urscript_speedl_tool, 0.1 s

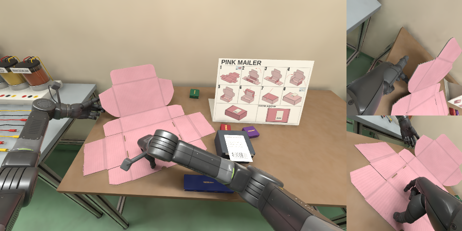R -99 526 310, -1 100 1, -56 -1 83, 44, tips 17 5 124, 15 85 125, 6 44 72, -9 41 64, -21 39 58. L -328 475 530, 97 25 2, 16 -53 -83, 0, tips 65 -96 80, 23 -53 125, 5 -67 102, -9 -33 67, -22 -33 62. Base. Head 0 42. Camera 543, 0 69 72, 100 0 0

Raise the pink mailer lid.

speedl(in_tool([0.000, 0.000, 0.000, 0.00, 0.00, 0.00]), a=5) # right
rq_move(129) # right
set_thumb([0.000, 0.000, 0.000]) # right
set_index([0.000, 0.000, 0.000]) # right
set_middle([0.000, -0.001, 0.011]) # right
set_ring([-0.010, 0.000, 0.008]) # right
set_little([0.000, 0.000, 0.000]) # right
speedl(in_tool([0.046, 0.101, 0.061, -0.33, -0.17, 0.39]), a=5) # left
rq_move(255) # left
set_thumb([0.000, 0.000, 0.000]) # left
set_index([0.000, 0.000, 0.000]) # left
set_middle([0.000, 0.000, 0.000]) # left
set_ring([0.000, 0.000, 0.000]) # left
set_little([0.000, 0.000, 0.000]) # left
set_base([0.000, 0.000, 0.00])
set_head([0.00, 0.00])
